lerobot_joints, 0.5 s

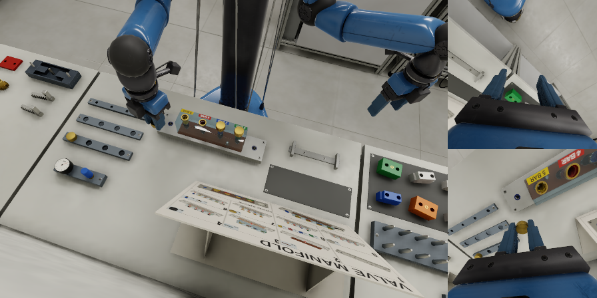R joints -18 12 96 0 -108 34, 486 -85 953, 0 0 -100, 28 96 0, 24. L joints 59 -3 117 0 -114 -24, 249 494 966, 0 0 -100, -57 82 0, 64. Torso joints 796. Base. Camera 783 180 1534, -43 -11 -90, -30 95 3
{"right_j1.pos": -17.9, "right_j2.pos": 12.0, "right_j3.pos": 96.0, "right_j4.pos": -0.2, "right_j5.pos": -107.9, "right_j6.pos": 34.1, "right_grip.pos": 26, "left_j1.pos": 58.8, "left_j2.pos": -2.8, "left_j3.pos": 116.5, "left_j4.pos": 0.0, "left_j5.pos": -113.7, "left_j6.pos": -23.8, "left_grip.pos": 68, "t1.pos": 796.1, "forward.pos": 0.0, "left.pos": 0.0, "turn_left.pos": 0.0}

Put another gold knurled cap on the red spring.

{"right_j1.pos": -30.7, "right_j2.pos": 13.3, "right_j3.pos": 98.6, "right_j4.pos": 0.0, "right_j5.pos": -112.1, "right_j6.pos": 27.0, "right_grip.pos": 0, "left_j1.pos": 58.8, "left_j2.pos": -2.8, "left_j3.pos": 116.5, "left_j4.pos": 0.0, "left_j5.pos": -113.7, "left_j6.pos": -23.8, "left_grip.pos": 68, "t1.pos": 796.1, "forward.pos": 0.2, "left.pos": -0.2, "turn_left.pos": 0.0}
